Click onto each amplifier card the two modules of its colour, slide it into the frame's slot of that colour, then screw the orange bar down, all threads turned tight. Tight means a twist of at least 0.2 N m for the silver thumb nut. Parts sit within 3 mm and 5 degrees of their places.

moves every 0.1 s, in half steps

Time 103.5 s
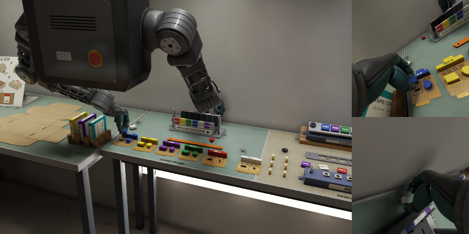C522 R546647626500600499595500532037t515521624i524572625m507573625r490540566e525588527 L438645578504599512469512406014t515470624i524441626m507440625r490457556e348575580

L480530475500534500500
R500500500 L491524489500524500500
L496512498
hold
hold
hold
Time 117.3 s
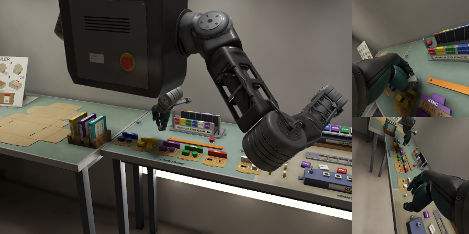C522 R593619483499600500450500587036t515521625i524573625m506572625r490540566e549569400 L488638572495599509542510410014t514467624i523439625m506437625r490457556e425567592

B507435456
B509441459
B509450465
B508462473
Lt503481494i499510497m500509496 B506475482
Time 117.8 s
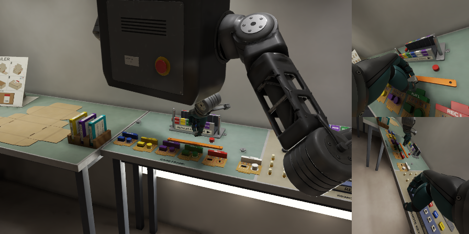C522 R617618457499600500461500592036t515521625i524573625m506572625r490540566e563569379 L523638559496599510531510406014t514467624i523439625m506437625r490457556e466567586

B503489492
hold
hold
hold
hold
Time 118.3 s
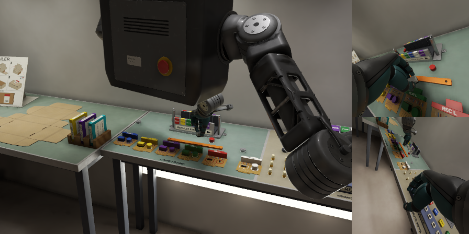C522 R618619456499600500462500593036t515521625i524573625m506572625r490540566e564569377 L524638559496599510530510405014t515467624i524439625m507438625r490457556e470567585

hold
hold
L514494484500508500500e521494496
L533488466500516500500e544490492
L559492443502528499500e568494477
